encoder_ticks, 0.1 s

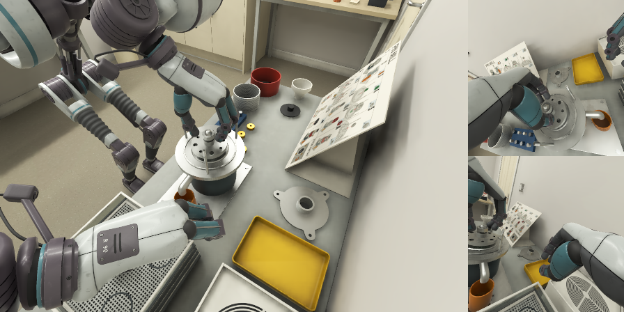R joints -38 115 69 83 153 -41 -52, 858 -357 183, 15 46 -87, 69 58 43, 15, tips 21 40 153, 30 76 154, 6 75 154. L joints 139 9 -93 95 67 -101 108, 747 -162 193, 1 0 -100, -91 -42 -1, 38, tips 21 -29 153, 33 -87 154, 9 -87 154. Torso joints 285. Base. Camera 978 -442 540, -31 55 -77, 86 50 1
1613,3358,2831,2990,3794,1587,1459,15,21,40,153,30,76,154,6,75,154,3630,2146,995,3129,2815,902,3276,38,21,-29,153,33,-87,154,9,-87,154,285,0,0,2048

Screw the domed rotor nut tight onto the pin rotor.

1610,3359,2830,2990,3794,1586,1458,15,22,40,153,30,76,154,6,76,154,3628,2145,994,3128,2816,901,3274,39,21,-28,153,33,-87,154,9,-87,155,285,0,0,2048
